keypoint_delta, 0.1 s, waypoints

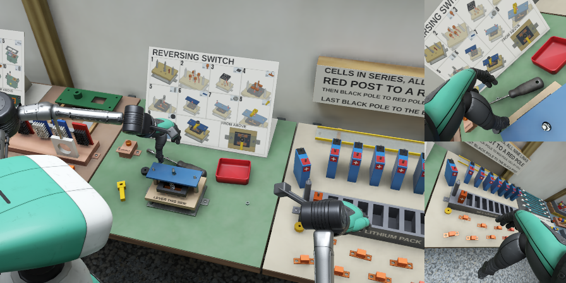R 218 858 585, 0 100 0, 68 0 73, 96, tips 15 -12 123, 21 106 124, 4 106 125, -13 107 122, -28 104 102. L -181 970 987, 1 100 0, -43 0 -90, 74, tips 15 -4 125, 24 -91 126, 6 -94 125, -10 -40 66, -21 -39 59. Base. Camera 1926, -4 69 72, 100 5 0

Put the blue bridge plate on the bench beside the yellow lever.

R500500500 L522472418511499498483501499t500499500i500503500m500505500r500500501l500500500 B500500500
